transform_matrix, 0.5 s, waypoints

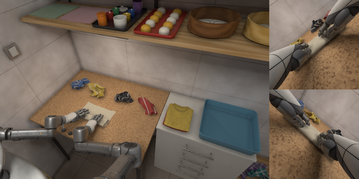R 537 150 788, 17 3 -99, 97 19 17, 35, tips 32 108 96, 29 154 106, 4 166 110, -19 157 105. L 540 289 786, 18 -4 -98, -96 20 -18, 35, tips 31 -108 97, 29 -152 107, 5 -165 110, -19 -156 105. Base. Camera 83 -433 1806, 64 33 -69, 41 -91 -5
right matrix: -0.194 0.967 0.166 0.537 0.981 0.191 0.035 0.150 0.002 0.170 -0.985 0.788; gripper: 0.035; thumb: 0.032 0.108 0.096; index: 0.029 0.154 0.106; middle: 0.004 0.166 0.110; ring: -0.019 0.157 0.105
left matrix: -0.206 -0.963 0.175 0.540 -0.979 0.201 -0.045 0.289 0.008 -0.181 -0.984 0.786; gripper: 0.035; thumb: 0.031 -0.108 0.097; index: 0.029 -0.152 0.107; middle: 0.005 -0.165 0.110; ring: -0.019 -0.156 0.105
base: 0.000 0.000 0.000

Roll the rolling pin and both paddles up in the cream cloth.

right matrix: -0.195 0.970 0.144 0.540 0.981 0.193 0.024 0.149 -0.005 0.146 -0.989 0.800; gripper: 0.048; thumb: 0.028 0.096 0.110
left matrix: -0.206 -0.967 0.149 0.543 -0.979 0.204 -0.033 0.289 0.002 -0.153 -0.988 0.798; gripper: 0.045; thumb: 0.029 -0.097 0.109; index: 0.029 -0.153 0.106
